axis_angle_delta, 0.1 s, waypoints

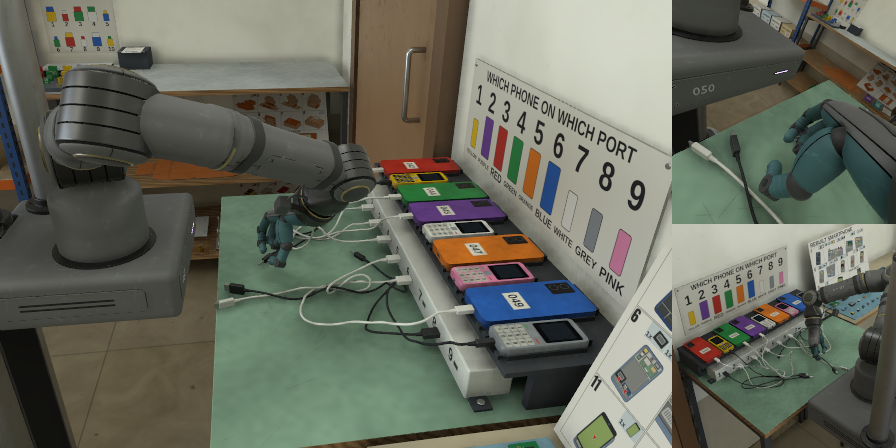R 304 -33 51, -35 -14 -93, -36 93 0, 15, tips 15 19 91, 14 59 91, 6 36 62. Base. Camera 297 -776 502, 14 88 -46, 99 -15 1

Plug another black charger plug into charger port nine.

position: -1.9 -0.3 -0.6; rotation: 0.02 0.00 -1.00 20.4; gripper: 1.5; thumb: 0.0 0.0 0.0; index: 0.0 0.1 0.0; middle: 0.0 0.0 0.0
base: 0.0 0.0 0.0
